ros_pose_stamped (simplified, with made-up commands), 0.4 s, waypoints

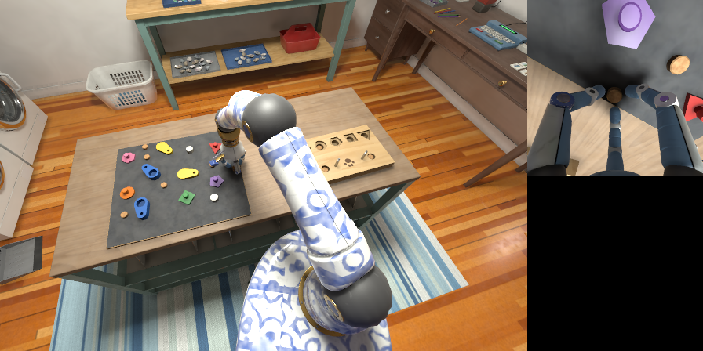R 480 333 29, 0 1 -100, 89 45 0, 35, tips 0 -26 147, 22 13 147, -22 12 146. Base. Camera -19 159 775, 53 6 -85, 12 -99 0
pose: {position: {x: 0.4802, y: 0.3335, z: 0.0294}, orientation: {x: -0.523, y: -0.852, z: -0.002, w: 0.002}}
gripper: {position: 0.0350}
thumb: {thumb_x: 0.0000, thumb_y: -0.0256, thumb_z: 0.1467}
index: {index_x: 0.0224, index_y: 0.0129, index_z: 0.1466}
middle: {middle_x: -0.0219, middle_y: 0.0124, middle_z: 0.1465}
base: {forward: 0.0000, left: 0.0000, turn_left: 0.000}

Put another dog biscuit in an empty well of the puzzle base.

pose: {position: {x: 0.4800, y: 0.3341, z: 0.0258}, orientation: {x: -0.523, y: -0.852, z: -0.003, w: 0.002}}
gripper: {position: 0.0312}
thumb: {thumb_x: 0.0000, thumb_y: -0.0226, thumb_z: 0.1467}
index: {index_x: 0.0194, index_y: 0.0119, index_z: 0.1467}
middle: {middle_x: -0.0199, middle_y: 0.0114, middle_z: 0.1465}
